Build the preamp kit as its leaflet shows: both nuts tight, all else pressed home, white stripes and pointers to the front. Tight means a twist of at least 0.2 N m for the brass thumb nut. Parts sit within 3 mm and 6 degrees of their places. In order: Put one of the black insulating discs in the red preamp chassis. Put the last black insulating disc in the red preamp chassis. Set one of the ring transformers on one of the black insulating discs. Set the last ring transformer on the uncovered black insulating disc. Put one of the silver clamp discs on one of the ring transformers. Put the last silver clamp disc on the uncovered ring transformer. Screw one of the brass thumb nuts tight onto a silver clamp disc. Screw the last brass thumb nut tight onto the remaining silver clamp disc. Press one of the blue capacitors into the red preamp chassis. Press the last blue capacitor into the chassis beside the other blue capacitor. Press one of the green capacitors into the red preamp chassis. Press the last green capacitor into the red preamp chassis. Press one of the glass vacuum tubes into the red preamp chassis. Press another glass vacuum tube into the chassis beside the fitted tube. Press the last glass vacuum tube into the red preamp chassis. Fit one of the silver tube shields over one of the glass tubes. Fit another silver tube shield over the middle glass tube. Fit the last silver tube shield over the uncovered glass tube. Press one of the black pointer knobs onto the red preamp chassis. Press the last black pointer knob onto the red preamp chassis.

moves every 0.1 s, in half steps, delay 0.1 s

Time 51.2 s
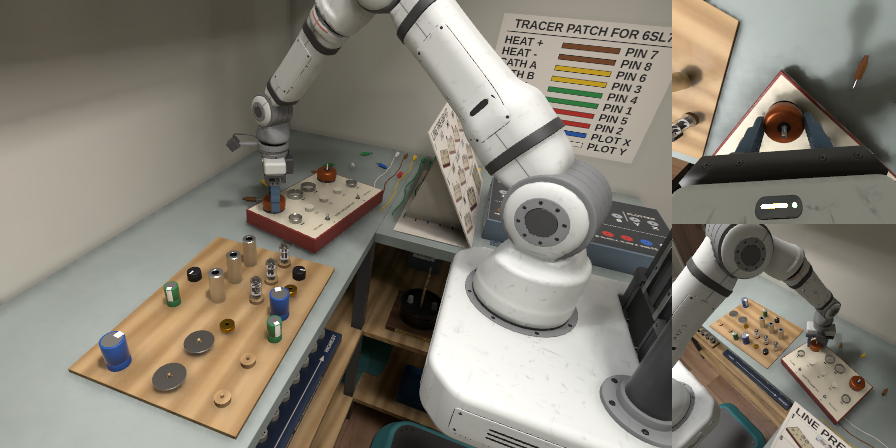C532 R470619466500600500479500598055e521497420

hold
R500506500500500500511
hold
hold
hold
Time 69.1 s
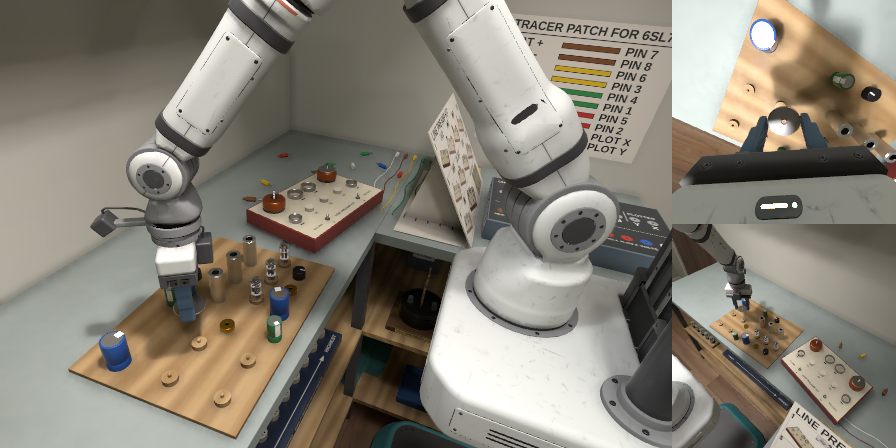C532 R450610370500600500474500597047e514485368

R521478605
R521480605
R521484605
R521486605500500500500
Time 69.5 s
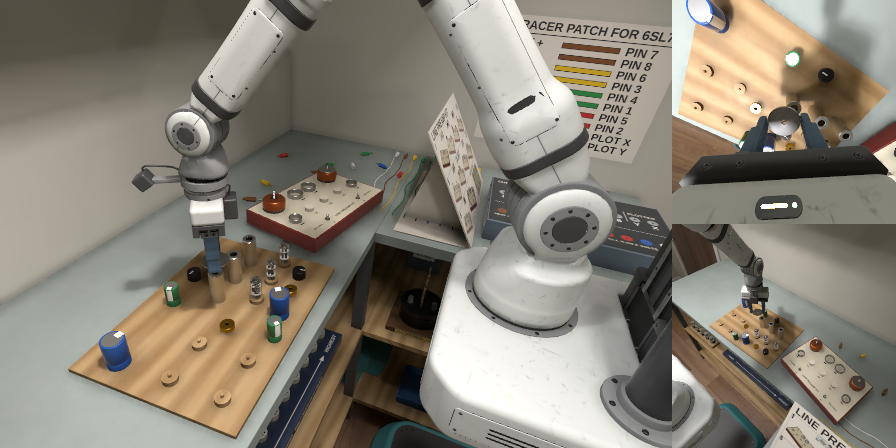C532 R455605393500600500474500597047e519481379

R522490606
R522492606
R520494607
R520494607
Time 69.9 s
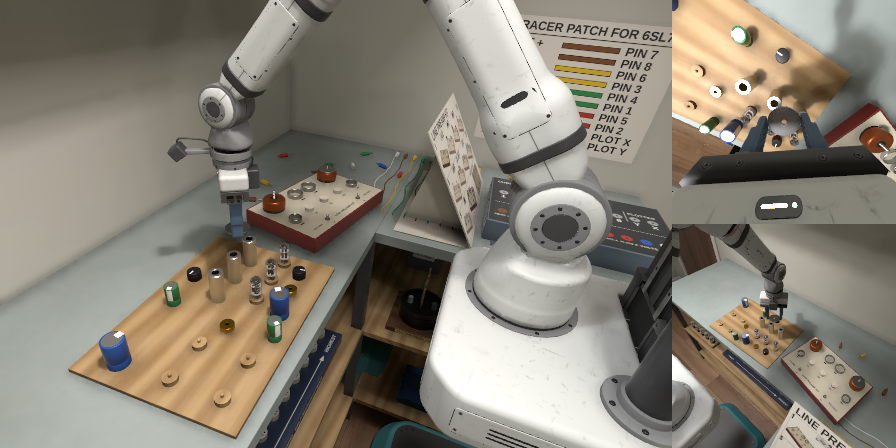C532 R460603416500600499474501597047e522481390

R522496606
R522498606
R521502608
R521506608
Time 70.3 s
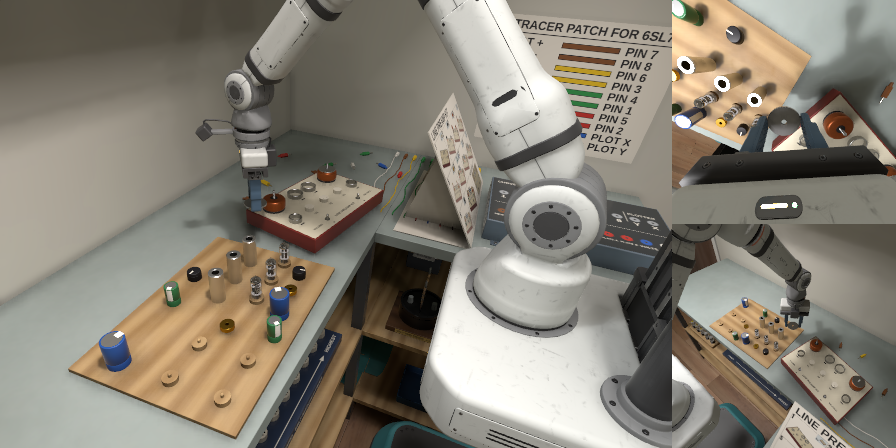C532 R465603440500600499474500597047e524483401

R521508605
R521512599
R515516579
R510518552
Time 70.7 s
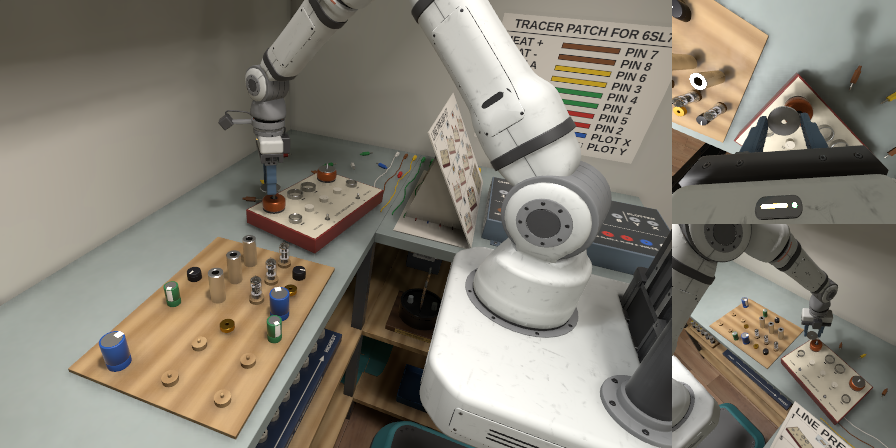C532 R469605462500600499474500597047e525488413

R504510522
R502502507
hold
hold
R497508497
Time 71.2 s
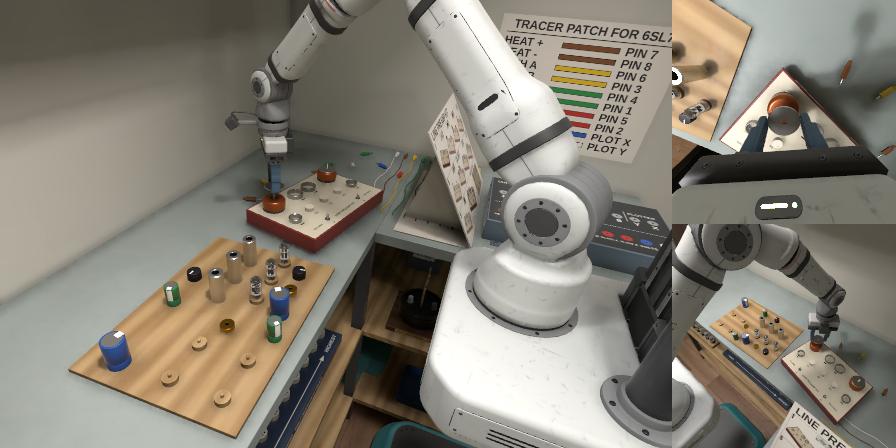C532 R470607467500600500474500597047e525491417

R497514497500498500500
R497516497
R499512499
hold
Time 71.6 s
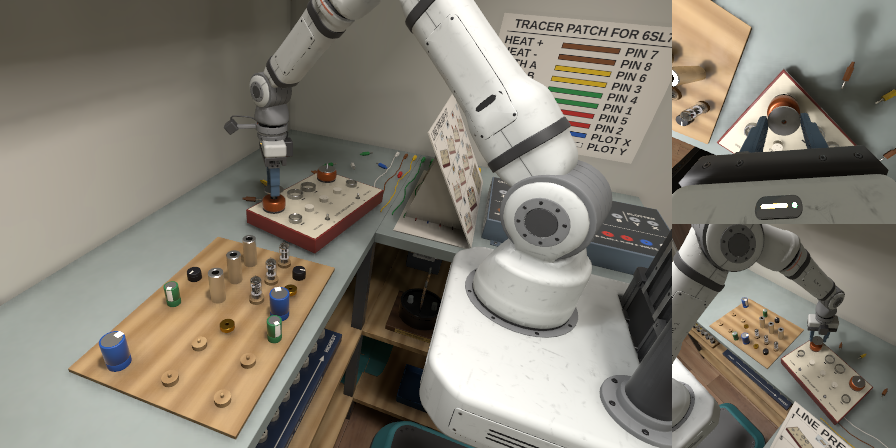C532 R470610466500600500474500596047e524493418

hold
hold
R501510501
R503520500
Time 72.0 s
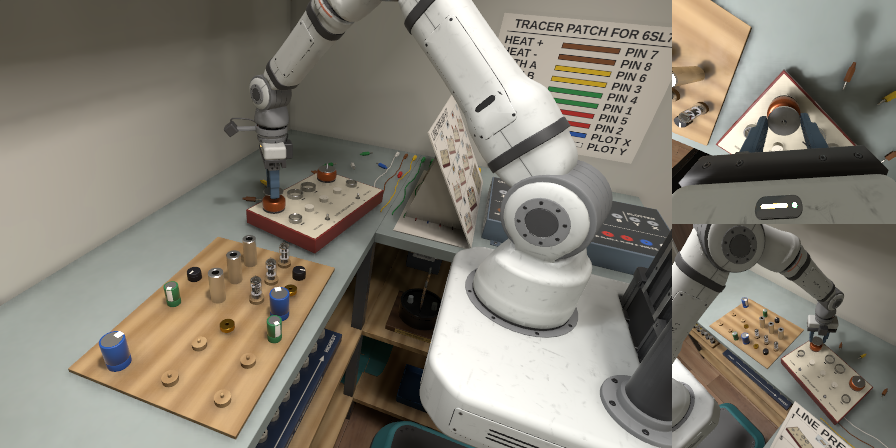C532 R470611466500600500474500596047e523493418

R501520499
R499514499
R500506500
hold
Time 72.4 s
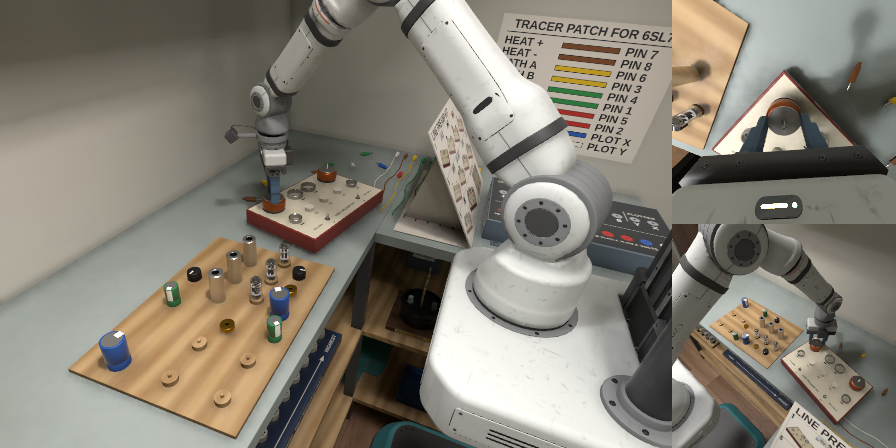C532 R470614466500600500474500596047e522495419

hold
R500502500500500500511
hold
hold
hold
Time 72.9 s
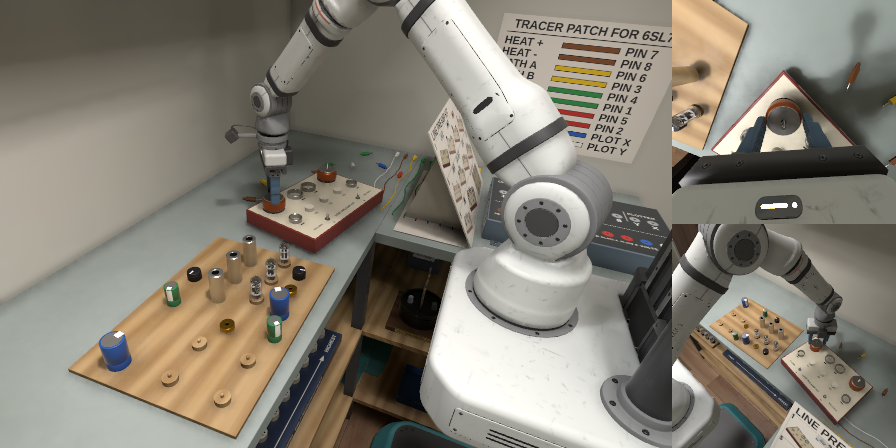C532 R470614467500600500473499596057e522495419

hold
R501502499
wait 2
R501484499
R501462499500500500478
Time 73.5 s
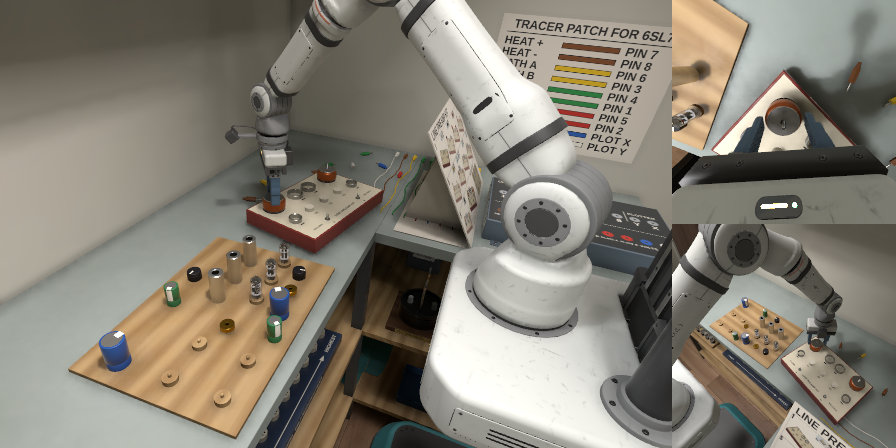C532 R470615466500600500474500596058e522495419

R504456487
R507462471
R514470443
R523478418500498500500
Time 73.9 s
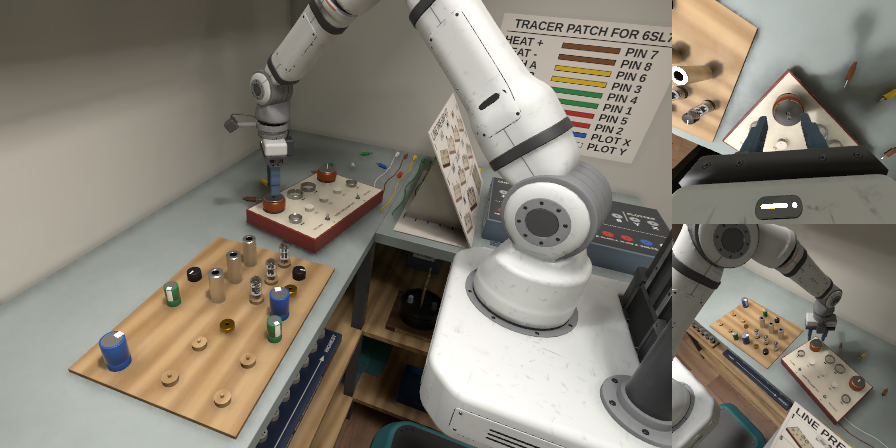C532 R471607463500600500473500596043e525490415

R526488402500496500500
R526494400499496499500
R526500400499496499500
R527504398500496500500
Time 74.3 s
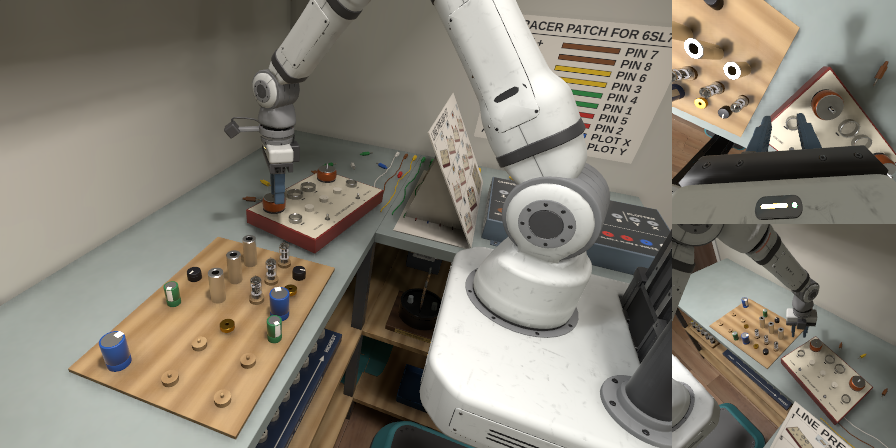C532 R475604444500600500471500596036e530481404

R527510398500494500500
R526516400
R525524404499496499500
R525534407499496499500
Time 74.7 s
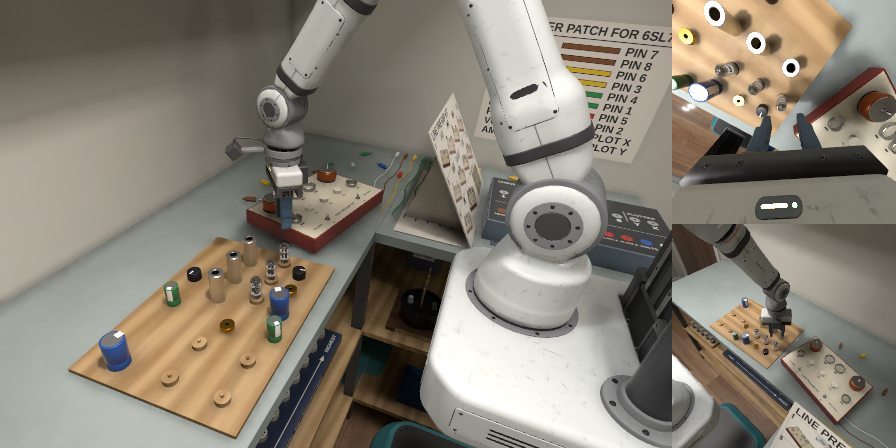C532 R481606421500600501468499595036e533475393

R524546414499496501500
R520556427499496501500
R513556453
R506546478499498499500
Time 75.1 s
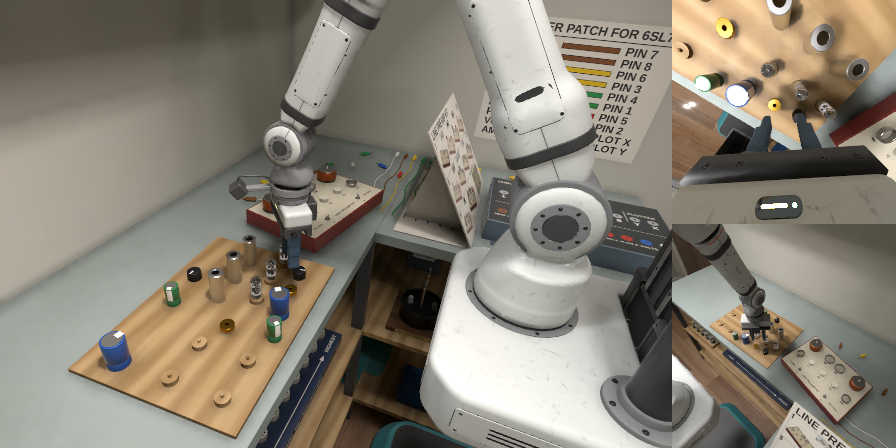C532 R486616403500600501465499594036e529476387

R501526493
hold
hold
hold
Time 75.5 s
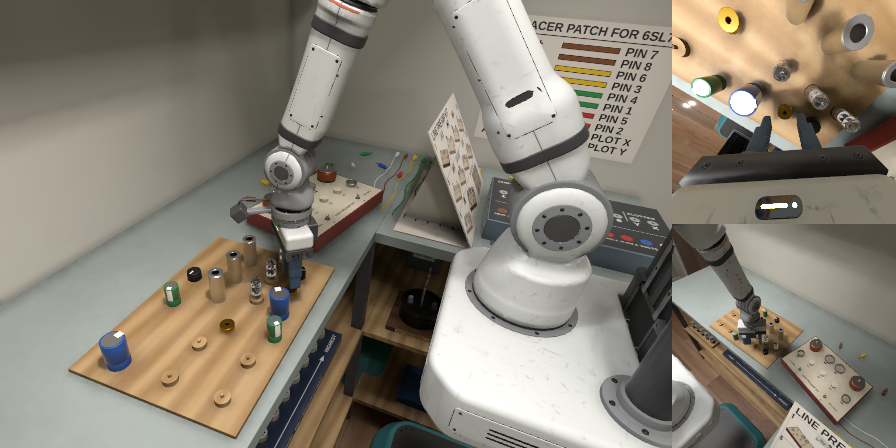C532 R486622400500600500465500594036e523479387

R496520502
R492540500
R492542500
R497530500
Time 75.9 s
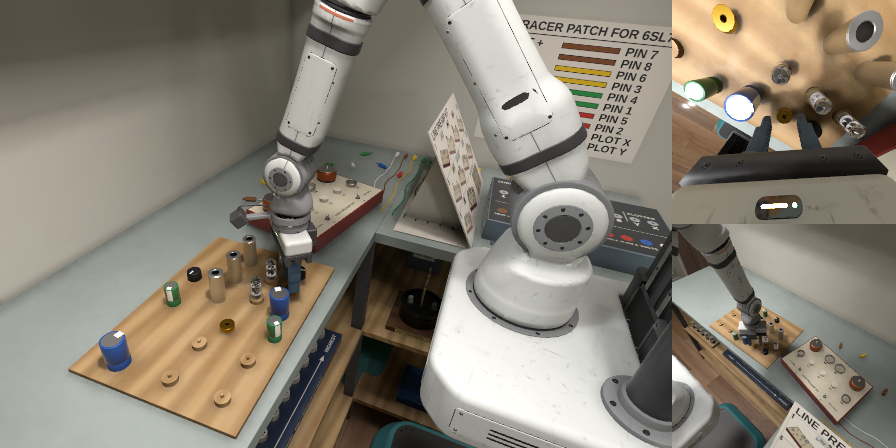C532 R485626400500600500465500594036e520482388

R501516499
hold
R500500500
R501498501500500500481
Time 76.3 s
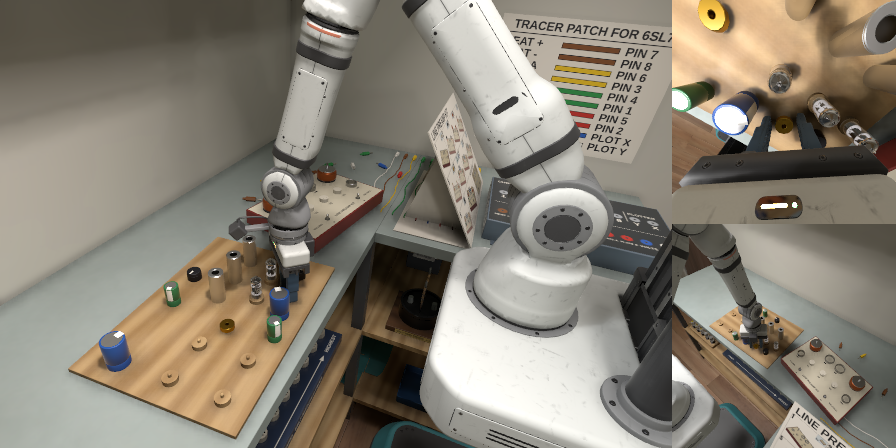C532 R485631400500600500465500594036e516485389

hold
R500500500
hold
hold
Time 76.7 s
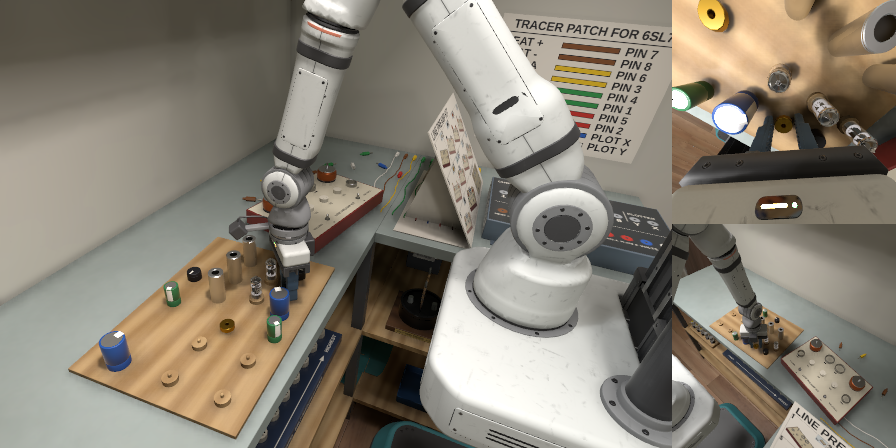C532 R485631400500600500465500594025e516485389

hold
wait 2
R500474503500500500490
R503448508500498500500
R513432530500490500500
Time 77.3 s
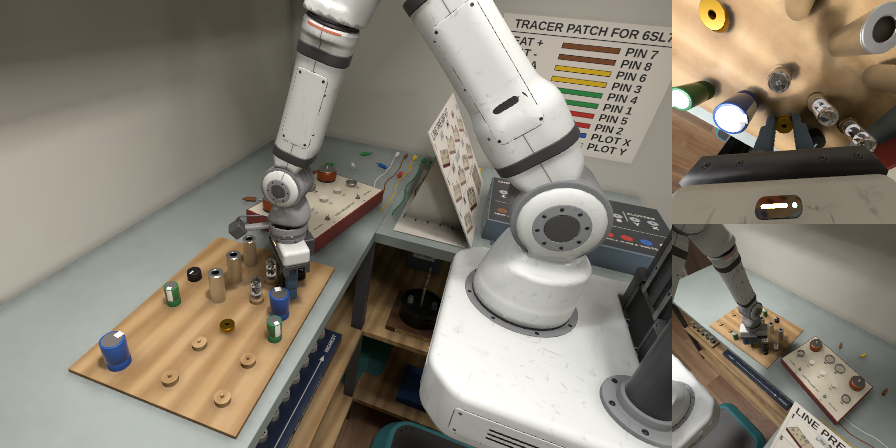C532 R485629400500600500465500594024e518484389

R521428554500482500500
R525436577500480500500
R529448588500478500500
R528460595500476500500
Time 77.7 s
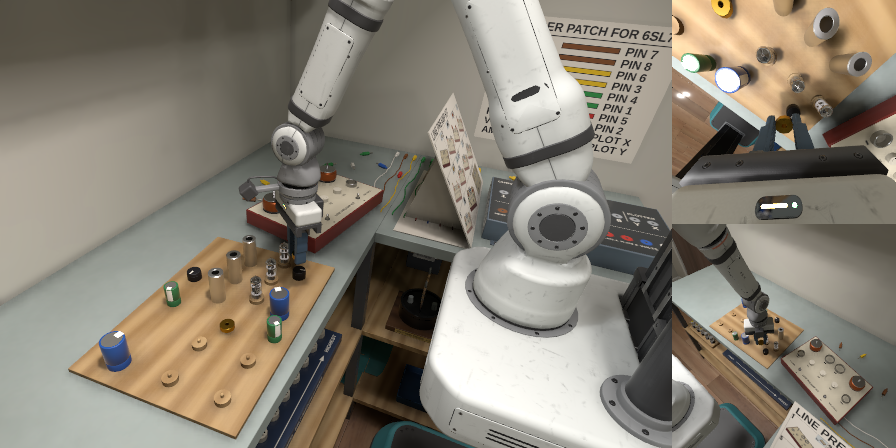C532 R489614411500600500455500589023e532475391

R525468598501474499500
R524474599501474499500
R522478601501476499500
R519482604501476501500
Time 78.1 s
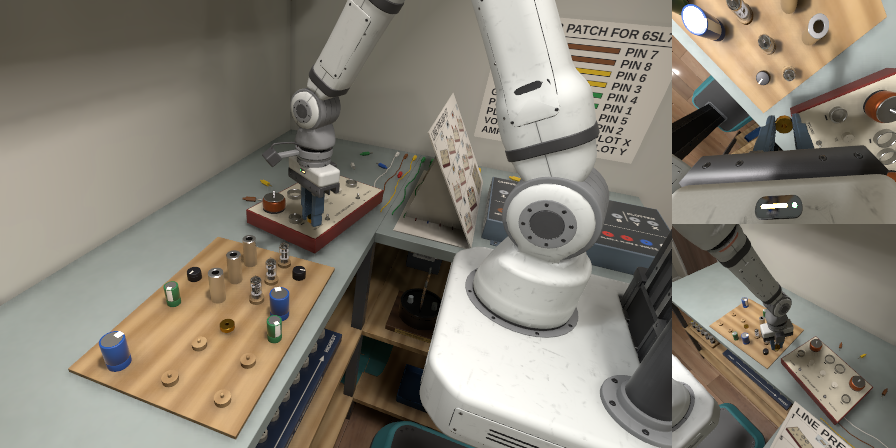C532 R495606432500600499439500579023e539473398

R518486605501476501500
R517488607501476499500
R514490607501476499500
R512494606500476500500
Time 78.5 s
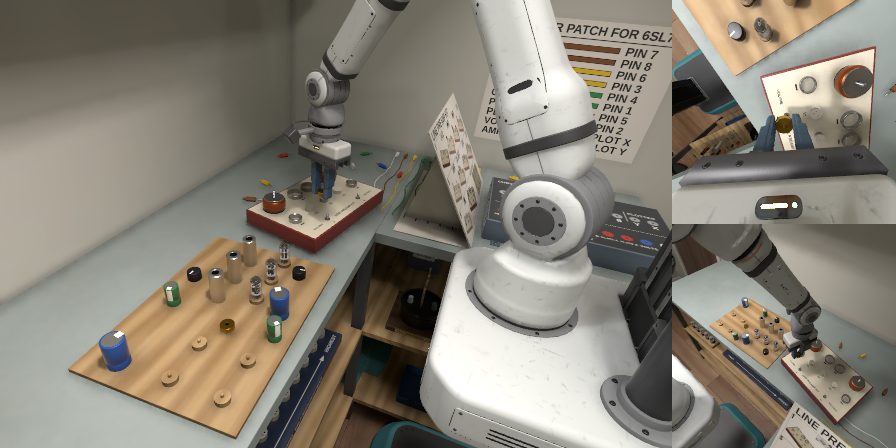C532 R499603454500600499425500567023e542476408

R510494606501476501500
R507496606503476500500
R504498606503476500500
R503502607500476500500
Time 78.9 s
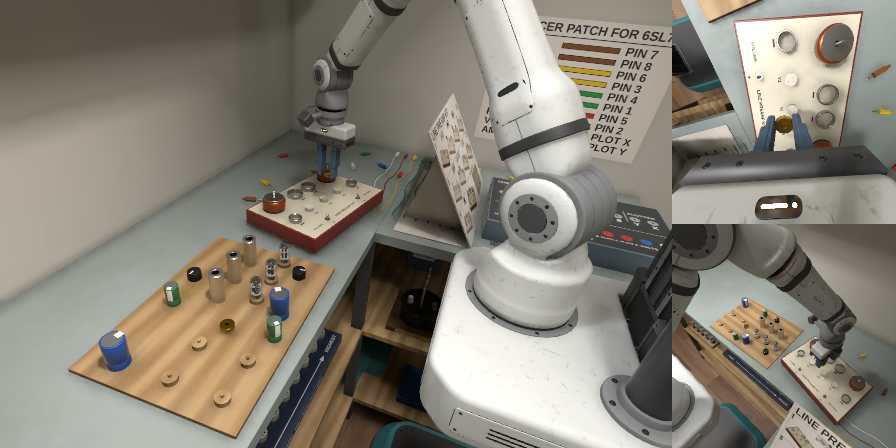C532 R502601478500600500414500552023e542482420

R501504606500476500500
R497508605501476501500
R494512599501478501500
R495518577501486501500
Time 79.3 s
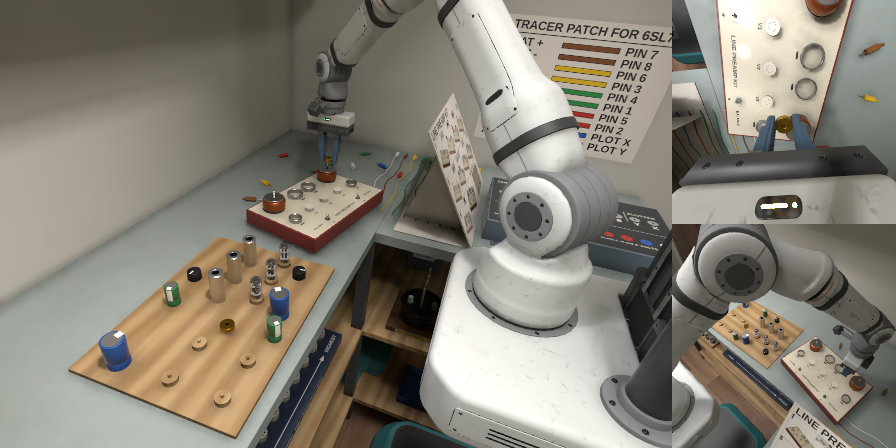C532 R502602501500600499406500535023e541493433

R497520551503494500500
R498510523
R497502506500500500500
R500498500
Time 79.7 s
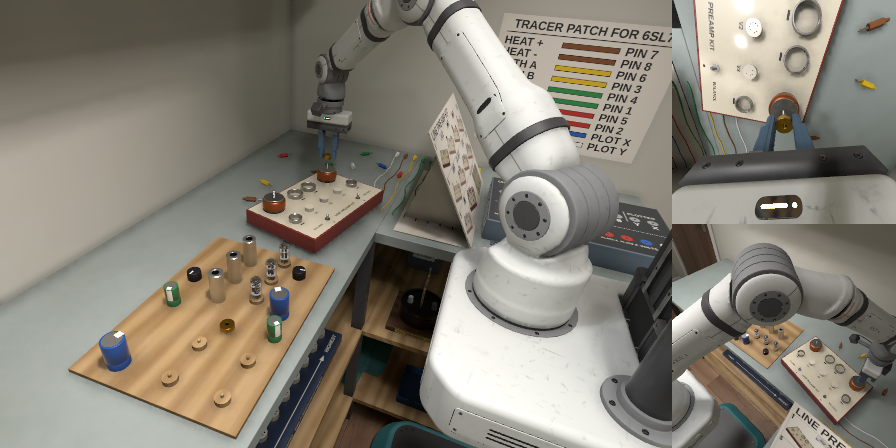C532 R502606513500600500404500529023e540502441

hold
hold
hold
R498508496
R498516493
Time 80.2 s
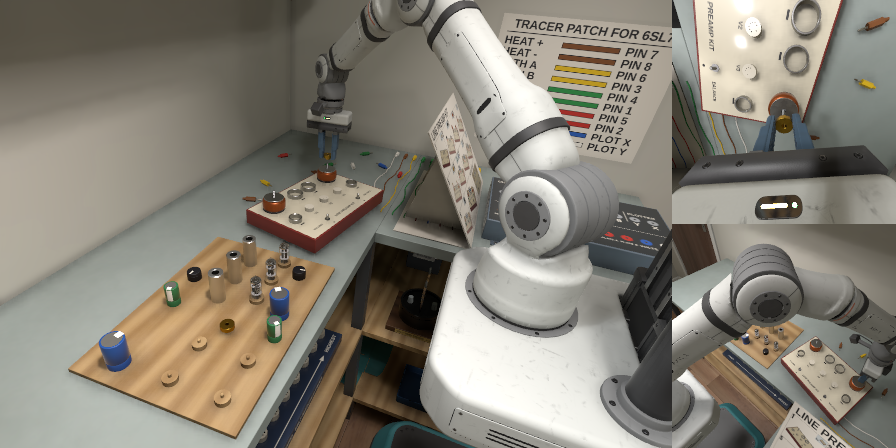C532 R502606513500600500404500529023e540502441

R500518494
R501514499
R500508500
hold
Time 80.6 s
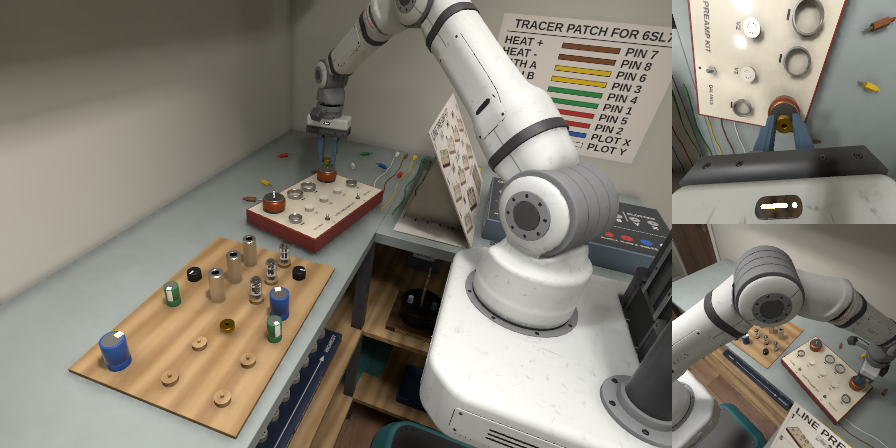C532 R502609512500600500404500529023e539503441

hold
hold
R500506500
R500512500
R500514500
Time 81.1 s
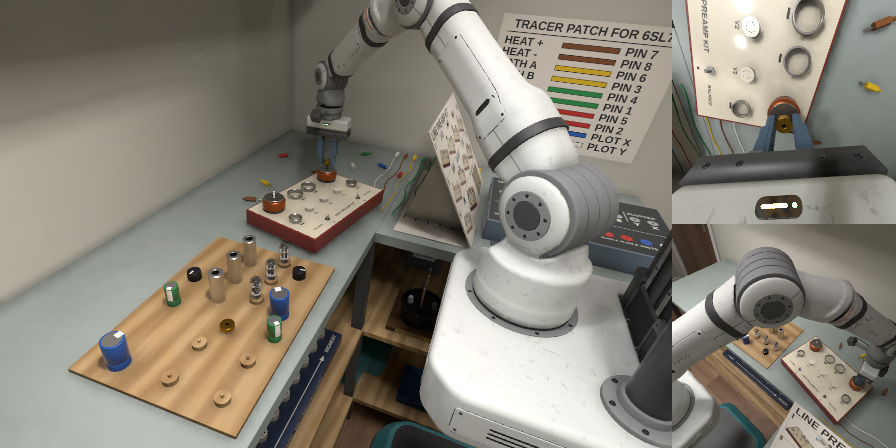C532 R501610512500600500404500529023e539504442

R500510500
R499506499
hold
hold
R499506499500522500500
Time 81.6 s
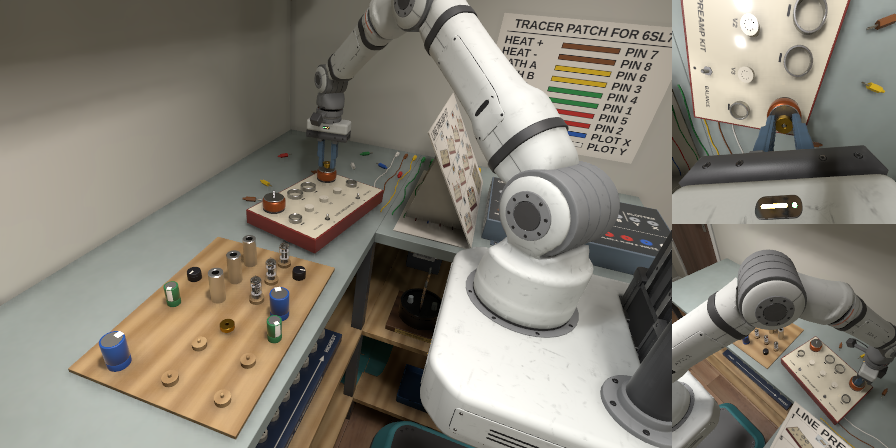C532 R502612512500600500404500529023e539505442

R499504499500546500500
R497504500500556500500
R497504500500560500500
R497504500500578500500
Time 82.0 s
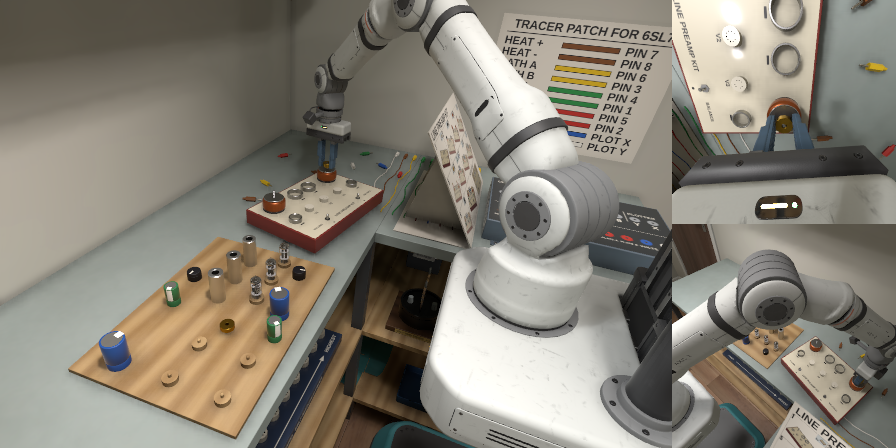C532 R501612512500600500415500553023e539505442

R499502501500600500500
R497502503500610500500
R497502503500612500500
R499502501500612500500
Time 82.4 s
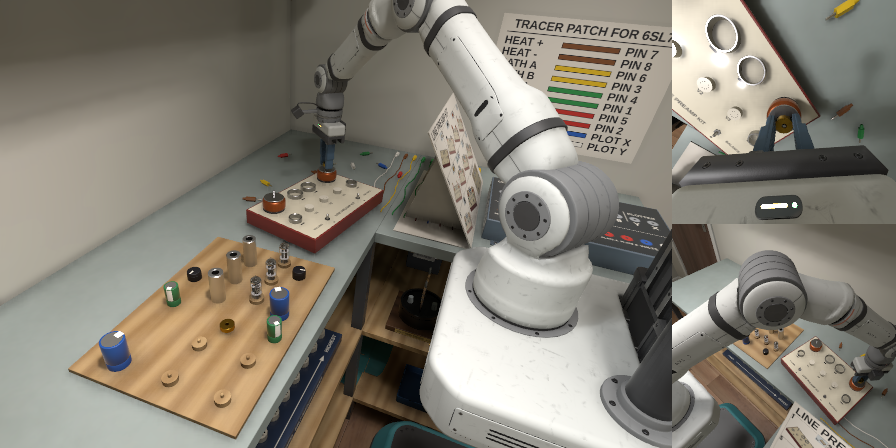C532 R501612513500600500468500595023e539505442

R500502503499612499500
R500502503499612499500
R500502503500612500500
R501502501500610500500
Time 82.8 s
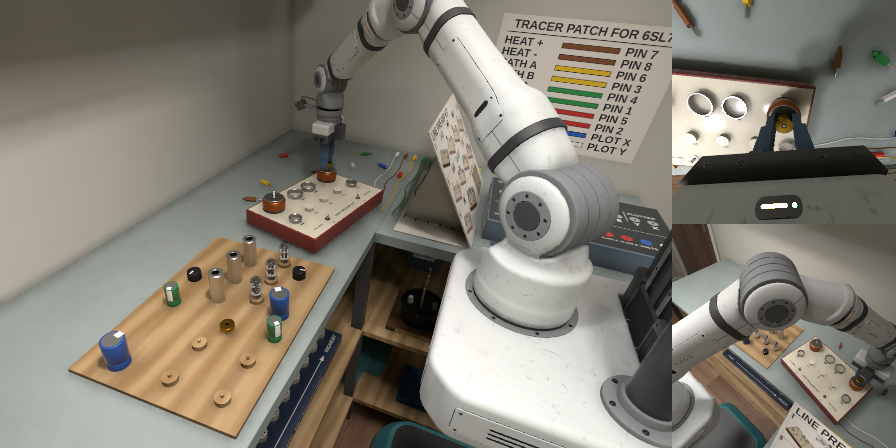C532 R501612513500600500549500587023e539506443

R501502501500610500500
R501502501500612500500
R501502501500612500500
R503502500500610500500
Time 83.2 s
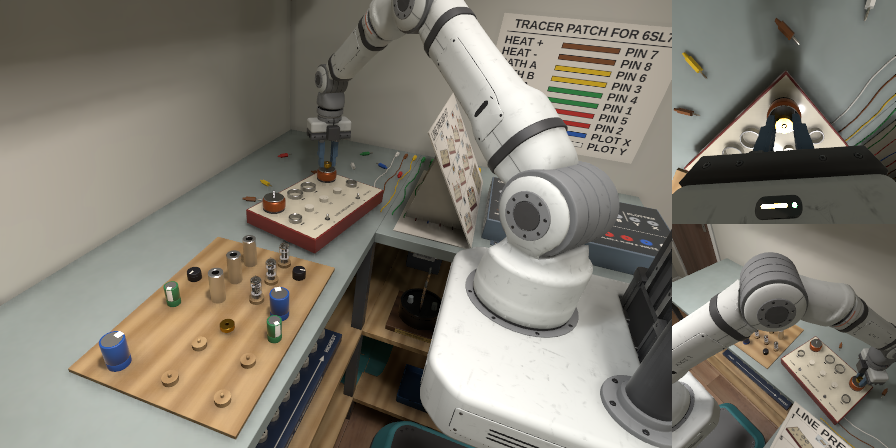C532 R502612514500600500597500522023e539506443

R501502499499610499500
R501502499499610499500
R501500499500610500500
R501500499500612500500
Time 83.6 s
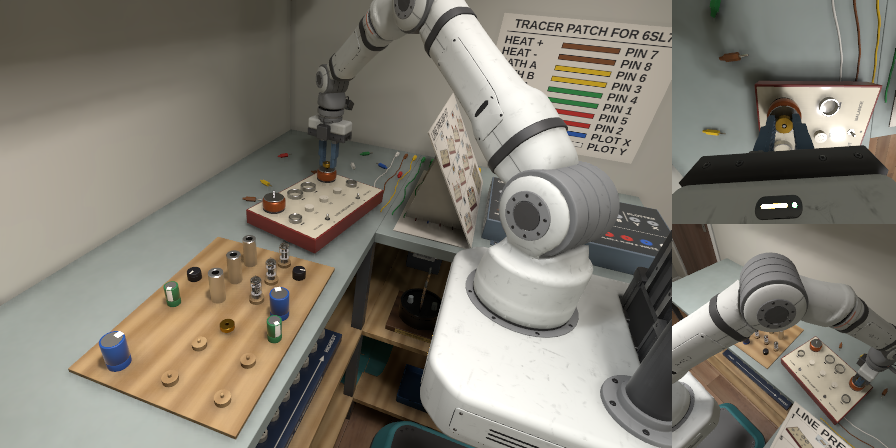C532 R502612513500600500582500443023e539505443

R500500497500612500500
R500500497500610500500
R500500497500610500500
R500500497499610499500
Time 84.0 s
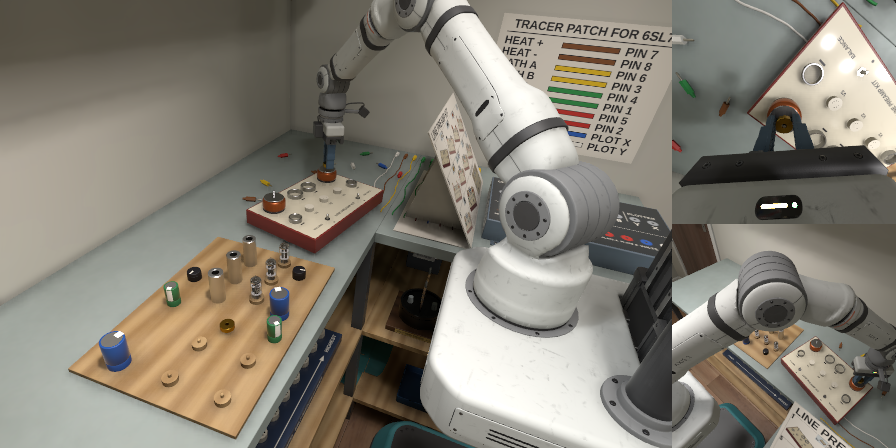C532 R503612513499600500513500401023e539505442

R498500496499604499500
R499500499500574500500
R499500499500540500500
hold
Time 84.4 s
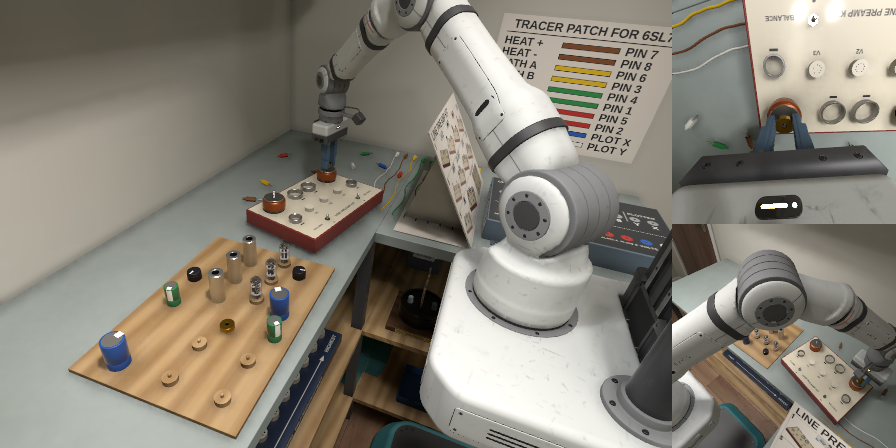C532 R502612512500600500445500416023e539504442

R500500500500504500500
hold
hold
R500500500500500500510
R500500500500500500508
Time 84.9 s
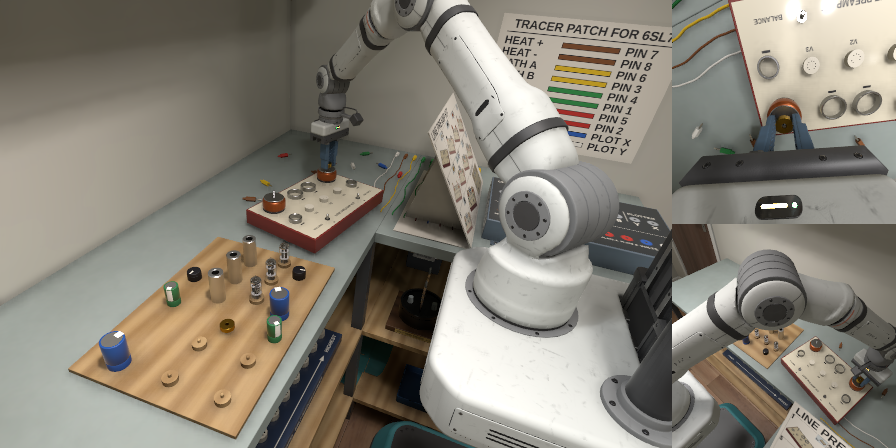C532 R502612512500600500439500421023e539504442

hold
hold
R500500500500492500500
R500500500500454500500
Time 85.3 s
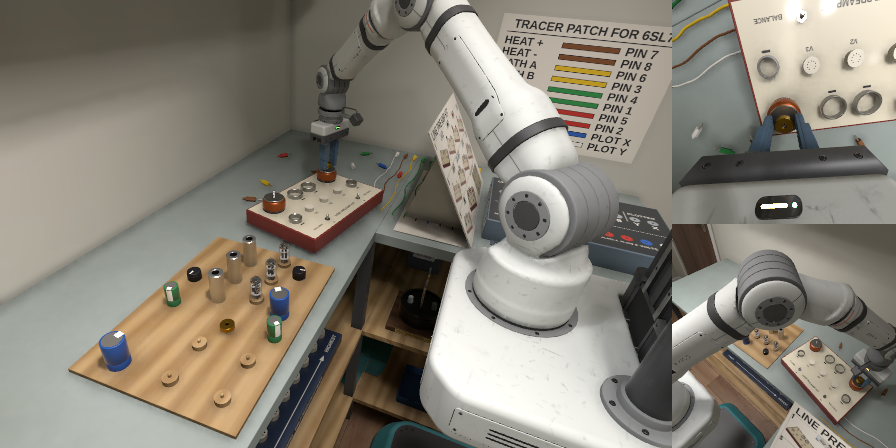C532 R502612512500600500439500421031e539504442

R500500500500412500500
R500500500500392500500
R500500500500390500500
R500498500500390500500
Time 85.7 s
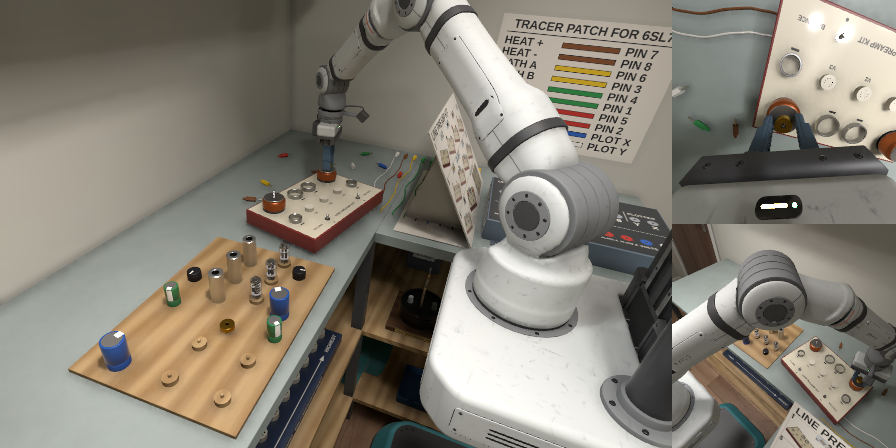C532 R502612512500600500490500401031e539505442

R500498500500388500500
R500500500500388500500
R500500500500390500500
R500500500499390501500
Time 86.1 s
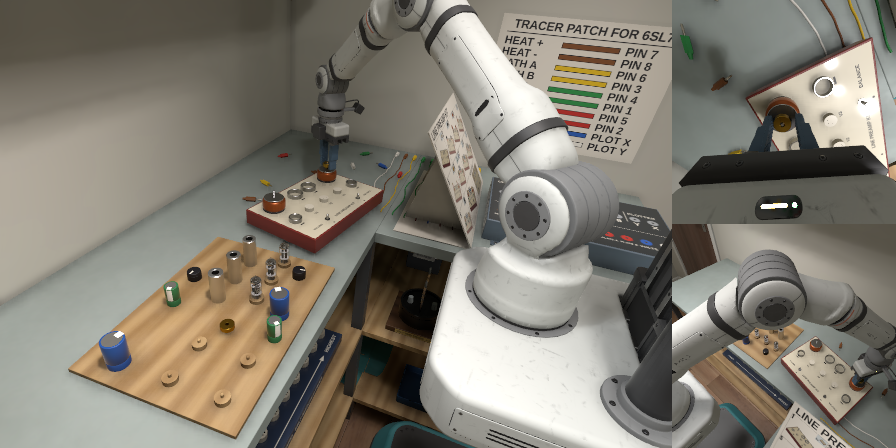C532 R502612513500600500567500426031e539505442

R500500500499390501500
R500500500500390500500
R499500501500388500500
R499500501500388500500
